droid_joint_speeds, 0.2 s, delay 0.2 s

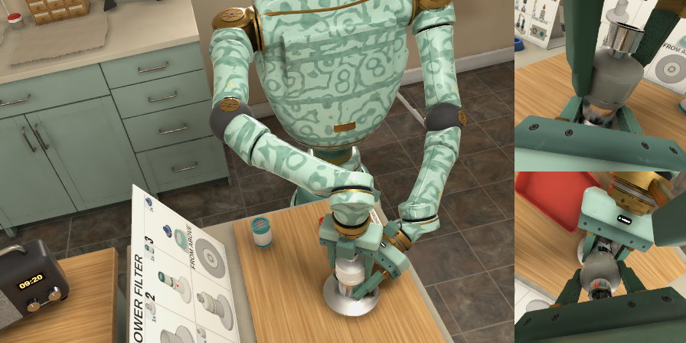R joints 90 15 -95 59 117 -98 107, 586 -116 114, 1 -2 -100, 53 85 -1, 60. L joints 46 -1 -46 55 93 -39 127, 589 -121 57, 38 -85 -36, -91 -41 0, 54. Torso joints 370. Base. Camera 1180 -287 947, -75 2 -67, 15 98 -14

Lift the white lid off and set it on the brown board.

[-0.14, 0.00, 0.27, 0.03, -0.17, -0.21, -1.94, 0.54, 0.00, 0.00, 0.00, 0.00, 0.00, 0.00, 0.00, 0.60, 0.000, 0.000, 0.000, 0.00]
